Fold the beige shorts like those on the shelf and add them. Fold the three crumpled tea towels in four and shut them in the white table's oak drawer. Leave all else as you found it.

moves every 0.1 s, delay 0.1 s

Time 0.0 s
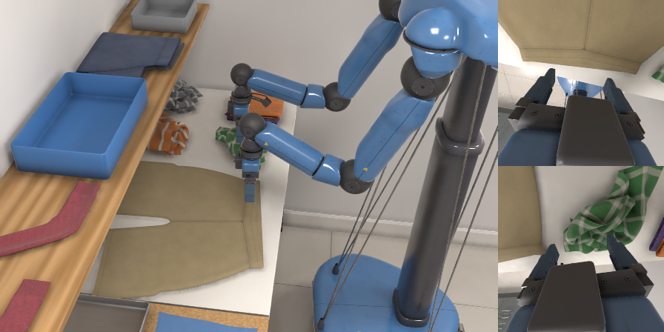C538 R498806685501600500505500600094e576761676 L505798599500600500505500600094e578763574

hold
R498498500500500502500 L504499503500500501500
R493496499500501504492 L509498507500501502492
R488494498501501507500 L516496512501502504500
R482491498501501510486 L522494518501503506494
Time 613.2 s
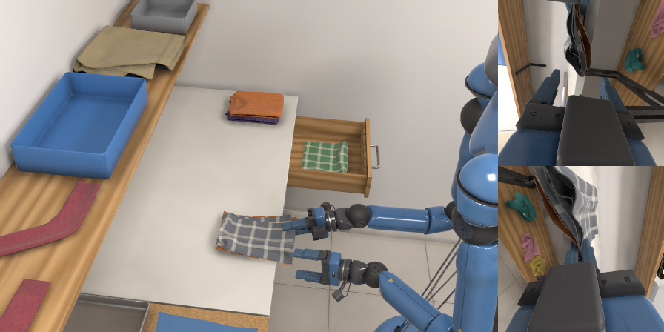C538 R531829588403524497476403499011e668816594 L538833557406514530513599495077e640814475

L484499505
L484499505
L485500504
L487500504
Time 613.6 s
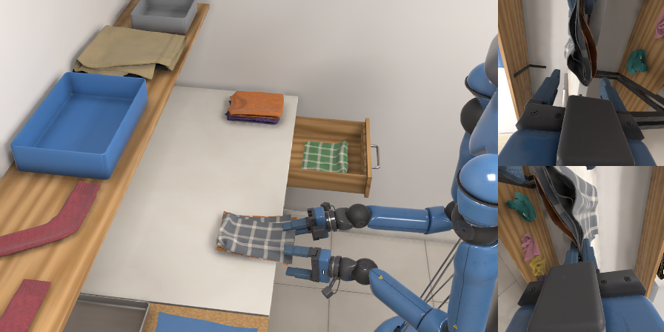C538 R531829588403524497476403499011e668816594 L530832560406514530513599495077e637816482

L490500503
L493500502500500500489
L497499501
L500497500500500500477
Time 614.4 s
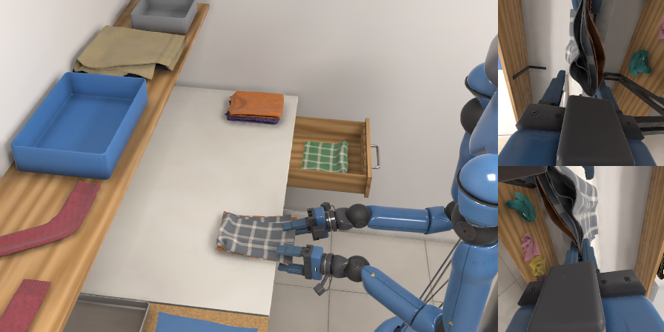C538 R531829588403524497476403499011e668816594 L527831561406514530513599495051e635816484

L501498499500500499500
L501497500500500498490
L501497500500500498500
L500499500499500498500
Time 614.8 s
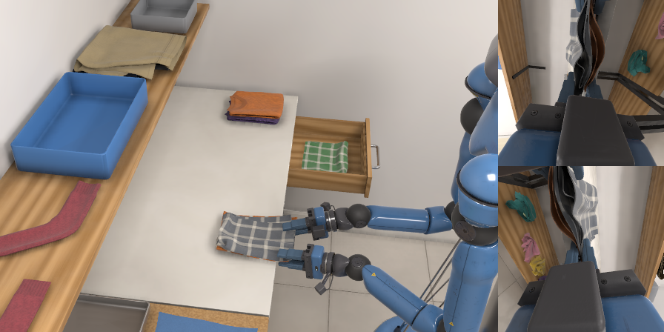C538 R531829588403524497476403499011e668816594 L527830561406515530515599495022e636816484

L500500500
hold
hold
hold
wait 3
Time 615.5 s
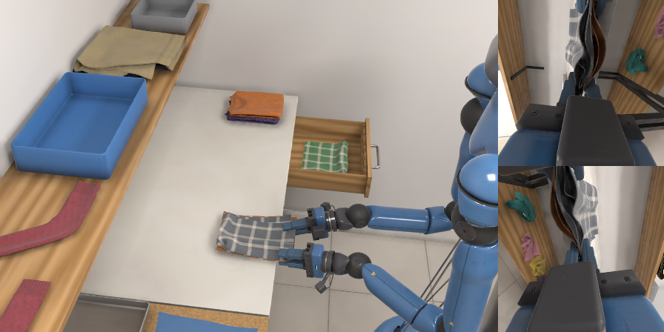C538 R531829588403524497476403499011e668816594 L527830561406517530516598494022e636816484

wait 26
L500499500500500498500
L500498500499500496500
L500498501499500496500
L501499501499500496500
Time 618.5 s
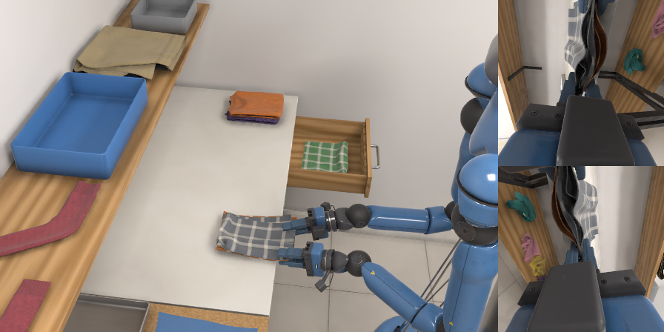C538 R531829588403524497476403499011e668816594 L527829561407521529520598494022e636816484

hold
L500500500499500499500
L500500500
L500499500500500500478
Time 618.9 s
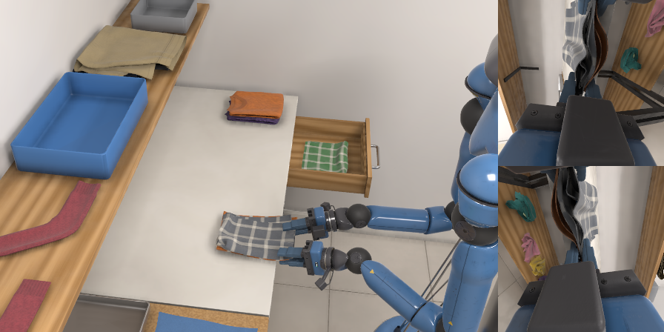C538 R531829588403524497476403499011e668816594 L527829561407524529523597492022e635816484

hold
hold
hold
hold
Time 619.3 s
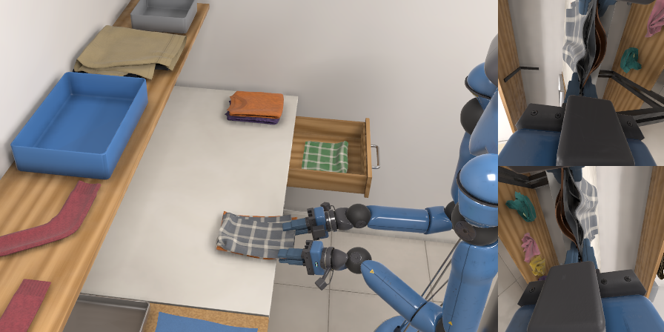C538 R531829588403524497476403499011e668816594 L527829561407524529523597493009e635816484

hold
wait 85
R500496500500500499500 L500496500500500499500
R500491500500500497500 L500491500500500497500
R499485500499500495500 L499485500500500496500
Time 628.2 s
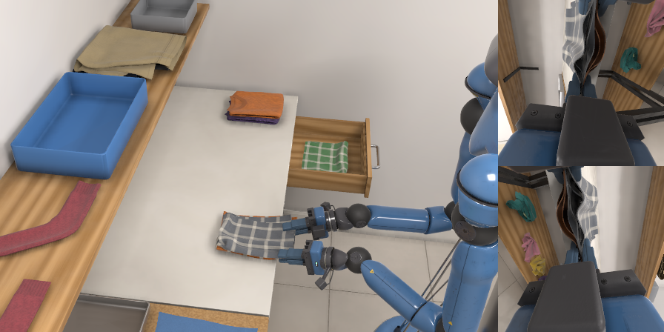C538 R531829588403525497475403499011e668816594 L527829561408525529524597492009e635816484

R498481500499500494500 L498480500499500494500
R497478500499500492500 L497478500499500492500
R496476501499500491500 L496477500499500491500
R495476501499500491500 L495476501499500491500
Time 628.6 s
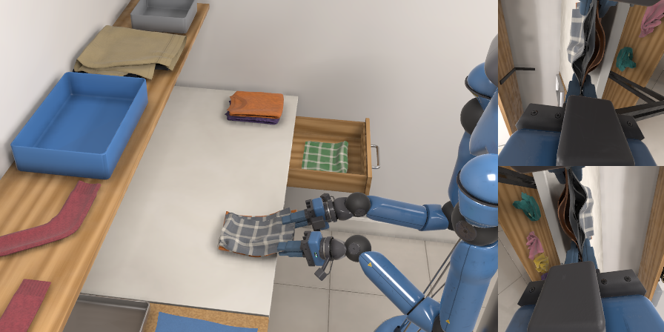C538 R530819588406535496465406501011e662817594 L526820561411535529534594491009e632817488

R494476500499500491500 L495476501498500491500
R494477500499500490500 L494476500498500491500
R494477501499500491500 L494477501499500491500
R493477501499500492500 L494477501499500493500
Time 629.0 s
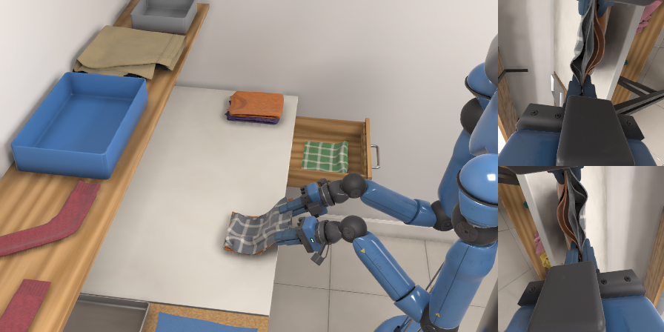C538 R528809589412548496452412503010e650816593 L524809561417548528547588489009e623816496

R492477501500500493500 L493476501499500494500
R491476501500500494500 L492476501500500494500
R491476501499500494500 L491477501499500494500
R492476501499500494500 L491476501499500494500
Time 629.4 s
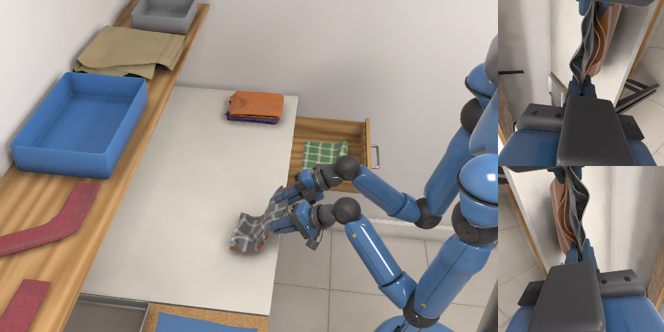C538 R525800589417555495445417503010e639814593 L521800562421555528554583488009e616815503

R493477501500500494500 L492476501500500494500
R494476501500501496500 L492476501499501496500
R495475501499503498500 L493475501499502497500
R496476500499503498500 L494476501500503498500
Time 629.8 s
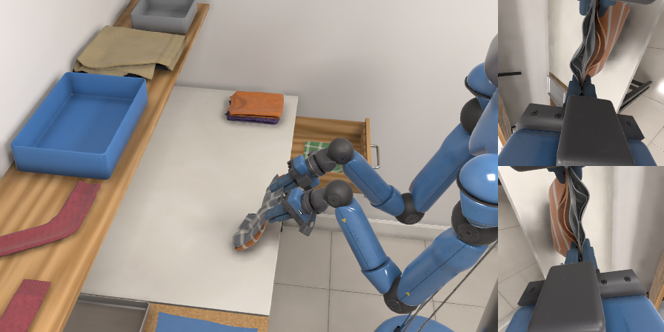C538 R521790590421561495438421504010e626809593 L517790562426561528560579487009e604811511

R497479499500502498500 L495478500500503499500
R498483500500502498500 L497483500500502499500
R499488500 L498488500500501499500
R500494500 L499494500
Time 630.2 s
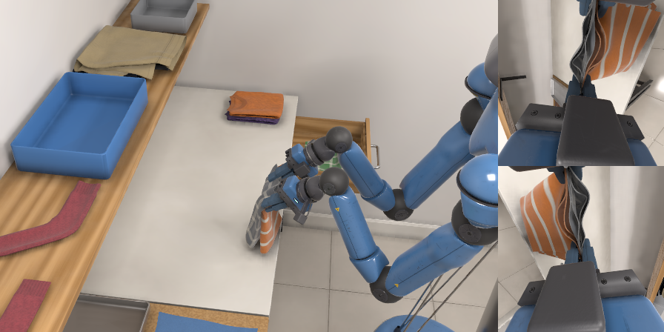C538 R520780590423564498437423508010e617805593 L515780562429563530562577484009e596807516

L500498500
hold
hold
hold
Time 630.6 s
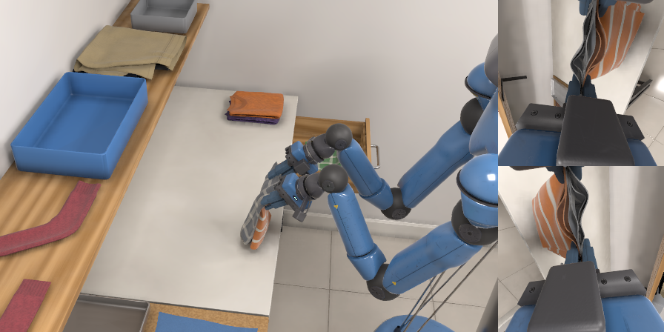C538 R520779590423564498436423508010e616804592 L515779563429563530562577484009e595806517

L500500500
hold
hold
hold
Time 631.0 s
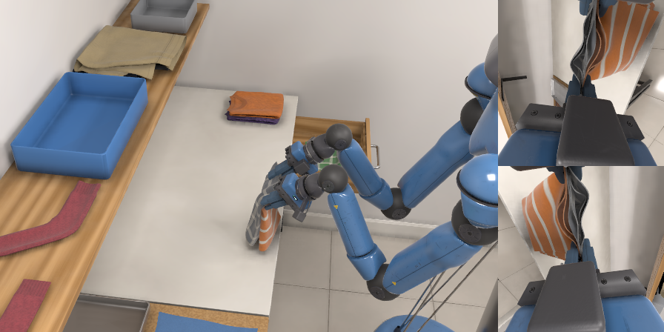C538 R520779590423564498436423508010e616804592 L515779563429563530562577484009e595806517

hold
hold
hold
hold
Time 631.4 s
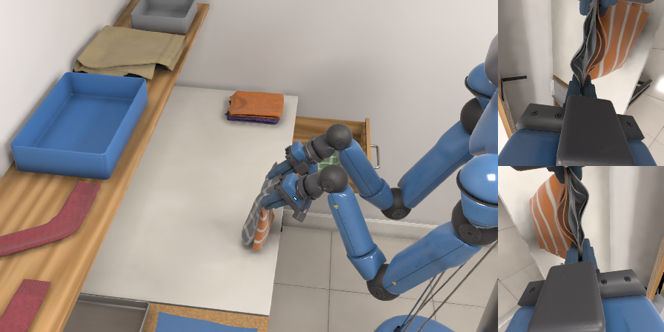C538 R520779590423564498436423508010e616804592 L515779563429563530562577484009e595806517

hold
hold
hold
hold
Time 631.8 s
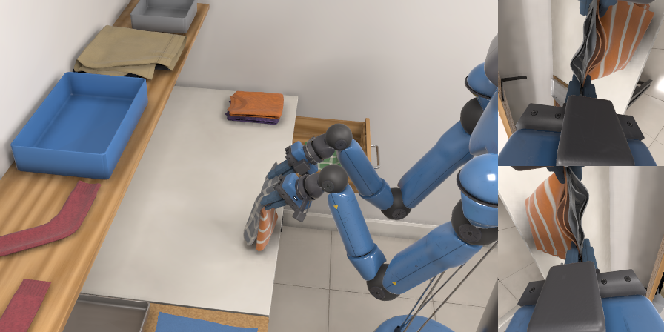C538 R520779590423564498436423508010e616804592 L515779563429563530562577484009e595806517

hold
hold
hold
hold
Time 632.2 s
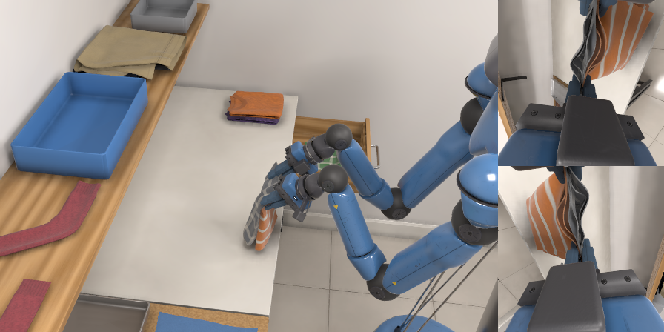C538 R520779590423564498436423508010e616804592 L515779563429563530562577484009e595806517

hold
hold
hold
hold
